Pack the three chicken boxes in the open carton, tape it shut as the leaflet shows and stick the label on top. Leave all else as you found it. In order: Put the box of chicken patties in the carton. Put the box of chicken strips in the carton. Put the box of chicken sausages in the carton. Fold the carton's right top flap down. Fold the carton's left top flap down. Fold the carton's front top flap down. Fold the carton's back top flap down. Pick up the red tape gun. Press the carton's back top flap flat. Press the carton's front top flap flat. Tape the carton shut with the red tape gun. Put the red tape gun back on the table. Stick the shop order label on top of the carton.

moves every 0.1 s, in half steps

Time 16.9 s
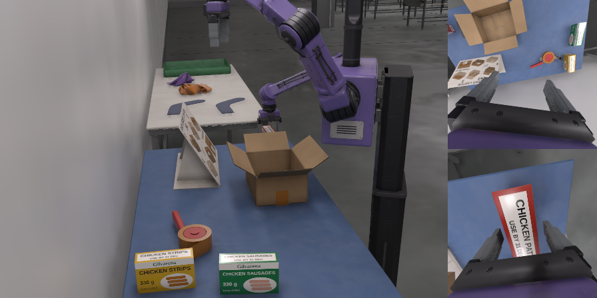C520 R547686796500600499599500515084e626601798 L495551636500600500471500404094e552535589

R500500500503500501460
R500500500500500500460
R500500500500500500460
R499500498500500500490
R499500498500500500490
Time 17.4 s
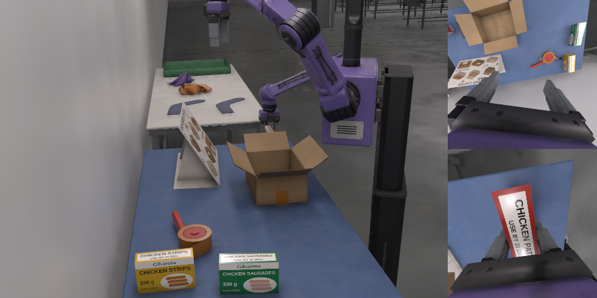C520 R548686796500600500599500515054e626601798 L495551636500600500471500404094e552535589

R499500498500500500490
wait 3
R500500500
hold
hold
R500464500
R499428498
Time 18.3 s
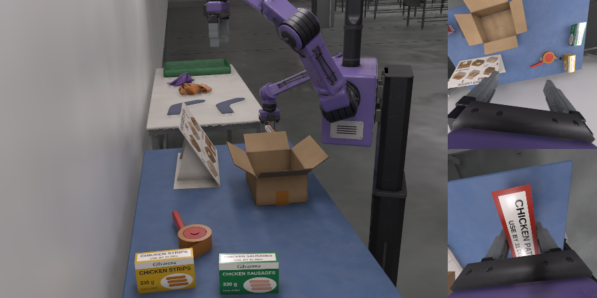C520 R548684795500600500599500515053e626601798 L495551636500600500471500404094e552536589

R499398492500502500500
R501392480498506501500
R501394463498518501500
R502396448496530501500
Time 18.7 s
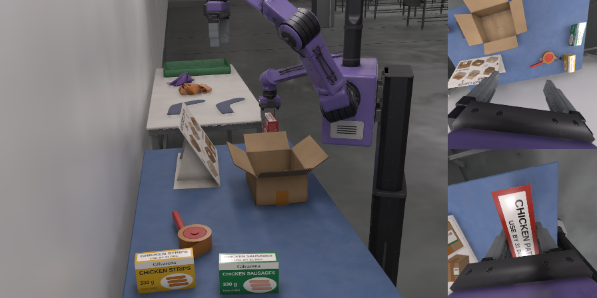C520 R548667792500600500600501509054e630598798 L495550636500600500471500404094e552535589

R501400434496540501500
R501402423494544502500
R500408415494546502500
R498412409494544502500
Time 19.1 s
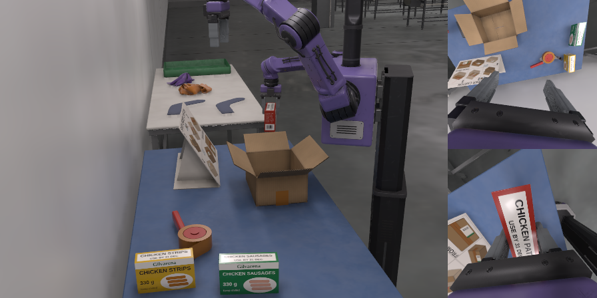C520 R548651779498600497599502484054e632596798 L495551636500600500471500404094e552535589

R496422403494544502500
R494428400496544501500
R492440400496546500500e455486504
R491452403497546499500
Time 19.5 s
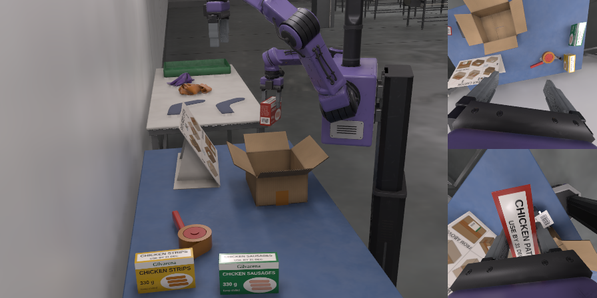C520 R547640764496600496592502461054e626593798 L495551636500600500471500404094e552535589

R489462404497544499500
R489470404499544498500
R488474400497544499500
R489480397497544497500e420474487
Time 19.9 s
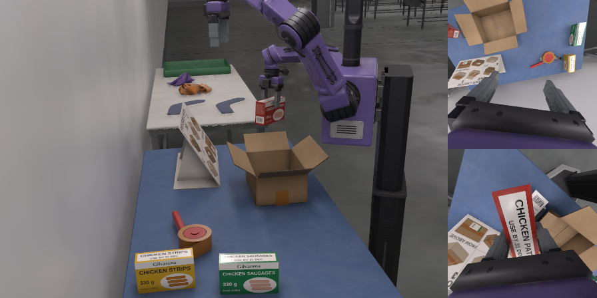C520 R545635748496600496579501438054e615590798 L495551636500600500471500404094e552535589

R487484398497544497500e416474482
R488490400499544496500e415474479
R490496405497546499500
R491502407497546499500
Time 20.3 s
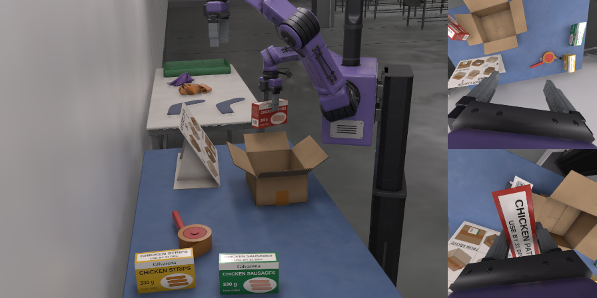C520 R543634729497600496557499418054e601585795 L495551636500600500471500404094e552535589

R491512403499544498500
R490524395501544497500e404474451
R492544394503544497500
R494560398502544495500
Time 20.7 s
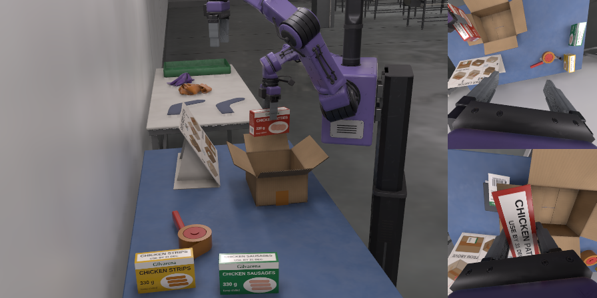C520 R541639712498600498533499406054e586581787 L495550636500600500471500404094e552535588

R496574405502544495500e411500435
R501574416502542495500e420510434
R502554444501530497500
R502526471
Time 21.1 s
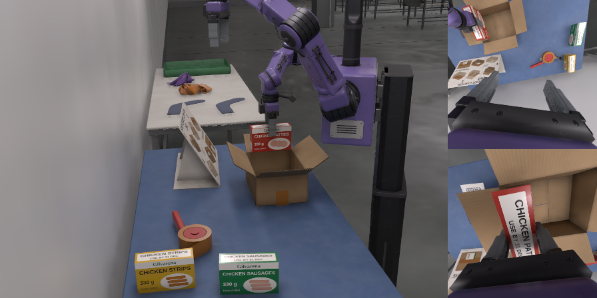C520 R541650699501600500512500401054e572581776 L495551636500600500471500404094e552535589

hold
R500500500
hold
hold
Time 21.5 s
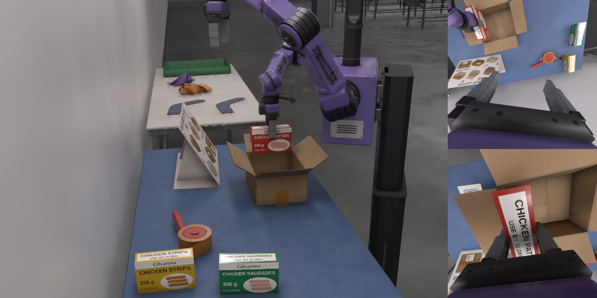C520 R541651698500600500511499401054e571582776 L495551636500600500471500404094e552535588

R499532498
R500568500e487542494
R500598500e486558497
R501604502e488564496
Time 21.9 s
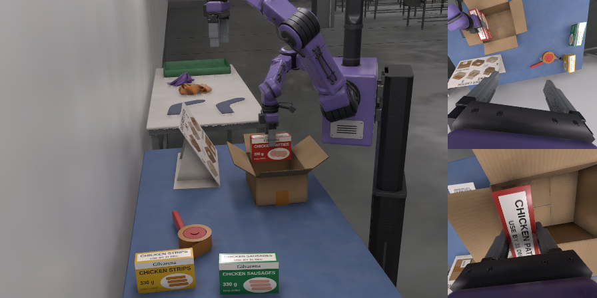C520 R541662698500600500511500401054e569587775 L495551636500600500471500404094e552535589

R501606502e486562492 Le500500500
R501602502e490562491
R502588499e492554490
R502570499e495544491
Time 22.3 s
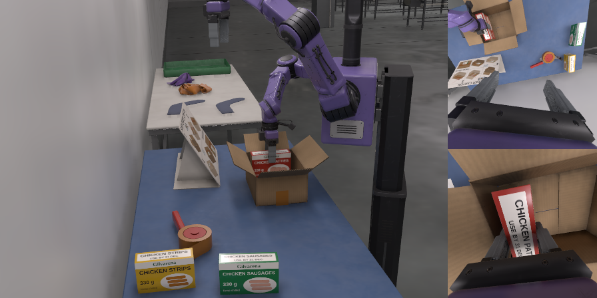C520 R540679698501600500511500401054e567597774 L495551636500600500471500404094e552535589

R500546500
R501532502500500500510
R501516502
hold
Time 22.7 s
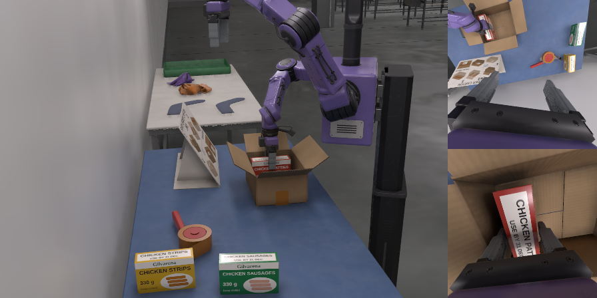C520 R541684698500600500511500401064e567601773 L495551636500600500471500404094e552535588

hold
hold
hold
R500462500 L489530470501496502490
R503422501e505454509 L476560441500494504500
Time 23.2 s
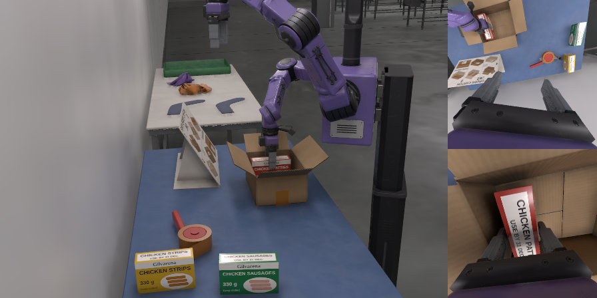C520 R541682699500600500511499401064e567601773 L494553634499600500472500404084e552536587

R501394504e511436513 L466584416500492506500
R504390509502500499500e521438522 L463590407500490506500
R506398532502506499500e535442532 L464590409502490506500
R511408558502512499500e556446547 L465592413500490506500
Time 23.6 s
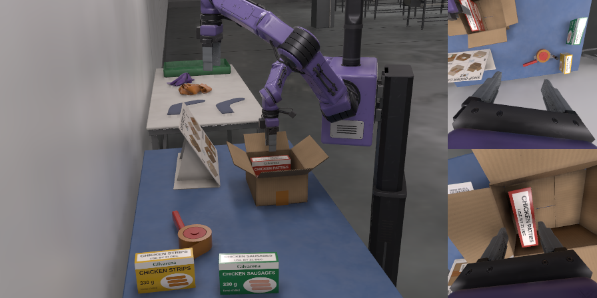C520 R541664701500600500509500400064e570590777 L487568618496600501478500403084e549546571

R514418582500516500500e575458557 L466590416500490506500
R518424598499520498500e592468564 L466590415500490506500
R517428609499520498500e608474566 L467590412500490504500
R517430613501522497500e612482558 L464590411500490504500
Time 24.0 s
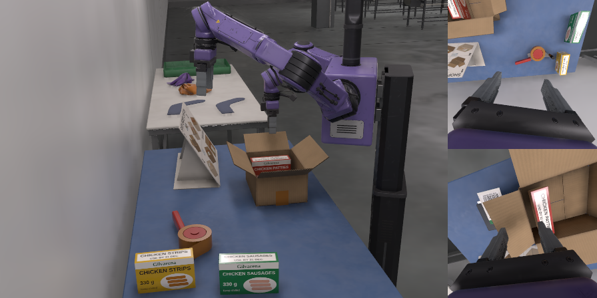C520 R544651718500600499498499400064e585584787 L482584604492600501483500401084e548559558

R518436615502520499500e615490551 L464590411500490504500
R518440615502520499500e612500541 L464590411500490506500
R516446616502518499500e604508531 L465590413500490506500
R514450612501516497500 L464590411498490507500
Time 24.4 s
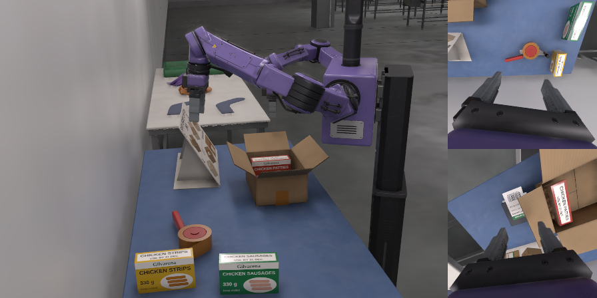C520 R547640737499600500487499401064e605583795 L475599588489599501489500401084e550572550

R513454613501514497500 L464592411498490507500
R513456615501516497500 L464592411498490507500
R513454619502516499500 L464592411500490506500
R514454621502516499500 L464590411500490506500
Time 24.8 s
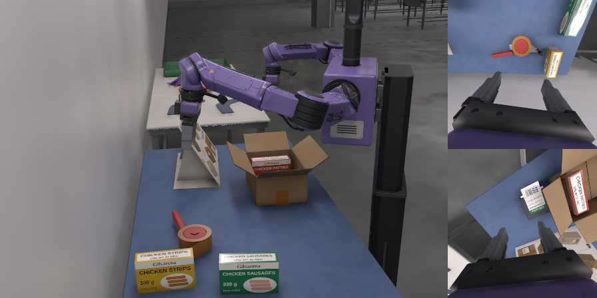C520 R549632756499600500479499402064e620586798 L469615573486599500495499400084e552583545

R514456623502514499500 L464590411500490506500
R513458615501514497500 L464590411500490506500
R509470582 L464590411498490507500
R506484545502506499500 L464590411498488507500
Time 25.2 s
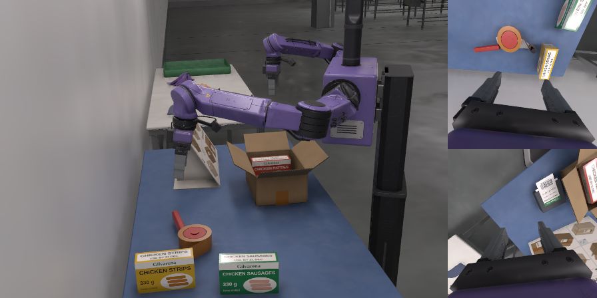C520 R551626773500600500472500404064e629589798 L463631558483599499501499400084e554589543

L462590410499488509500
L464592409501490508500
L462590410501490508500
L464590409500490506500
